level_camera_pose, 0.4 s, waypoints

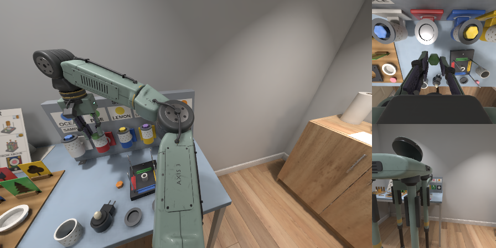R -362 274 404, -3 100 8, 95 0 30, 27. Base. Camera 499, 0 51 86, 100 0 0
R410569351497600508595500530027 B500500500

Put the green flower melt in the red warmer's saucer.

R401569364497600509596500529026
